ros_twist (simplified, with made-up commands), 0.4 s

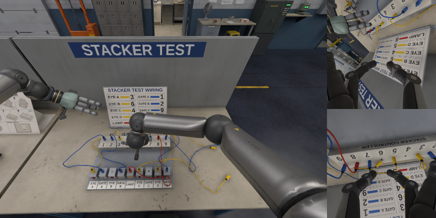R 529 129 145, 51 7 -85, -1 100 8, 23, tips 0 -21 145, 23 103 129, 0 20 146, -23 103 129. L 615 365 314, 22 -73 -65, 61 62 -49, 23, tips 0 21 145, 23 -102 129, 0 -19 147, -23 -99 133. Base. Head 0 45. Camera 137 4 789, 70 0 -71, 0 -100 0

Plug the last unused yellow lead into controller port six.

right_twist: {linear: {x: 0.037, y: -0.008, z: 0.046}, angular: {x: 0.40, y: 0.30, z: -0.51}}
right_gripper: {position: 0.023}
right_thumb: {thumb_x: 0.000, thumb_y: 0.000, thumb_z: 0.000}
right_index: {index_x: 0.000, index_y: 0.000, index_z: 0.000}
right_middle: {middle_x: 0.000, middle_y: 0.000, middle_z: 0.000}
right_ring: {ring_x: 0.000, ring_y: 0.000, ring_z: 0.000}
left_twist: {linear: {x: 0.000, y: 0.000, z: 0.000}, angular: {x: 0.00, y: 0.00, z: 0.00}}
left_gripper: {position: 0.023}
left_thumb: {thumb_x: 0.000, thumb_y: 0.000, thumb_z: 0.000}
left_index: {index_x: 0.000, index_y: 0.000, index_z: 0.000}
left_middle: {middle_x: 0.000, middle_y: 0.000, middle_z: 0.000}
left_ring: {ring_x: 0.000, ring_y: 0.000, ring_z: 0.000}
cmd_vel: {linear: {x: 0.000, y: 0.000}, angular: {z: 0.000}}
head: {pan: 0.00, tilt: 0.00}
